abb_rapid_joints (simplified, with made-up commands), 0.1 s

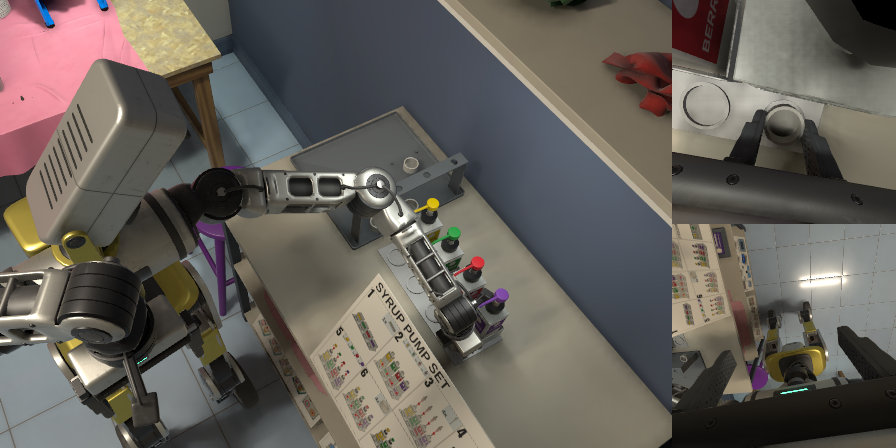R joints 161 4 -123 64 -19 107 -131, 340 -25 587, 0 0 -100, 0 -100 0, 110. L joints 58 65 -80 68 69 -66 89, 446 549 30, 4 26 -97, 99 -16 0, 39. Torso joints 482. Base. Camera 642 -20 1302, -40 36 -84, 62 78 4
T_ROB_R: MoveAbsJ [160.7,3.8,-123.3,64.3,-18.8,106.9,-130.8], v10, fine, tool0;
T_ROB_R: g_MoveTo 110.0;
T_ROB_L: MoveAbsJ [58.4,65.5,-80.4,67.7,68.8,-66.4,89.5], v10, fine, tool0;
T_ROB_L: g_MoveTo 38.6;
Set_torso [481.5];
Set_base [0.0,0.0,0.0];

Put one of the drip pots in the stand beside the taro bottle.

T_ROB_R: MoveAbsJ [160.7,3.7,-123.3,64.2,-18.8,106.9,-130.8], v10, fine, tool0;
T_ROB_L: MoveAbsJ [58.4,65.4,-80.5,67.6,68.8,-66.3,89.5], v10, fine, tool0;
T_ROB_L: g_MoveTo 53.6;
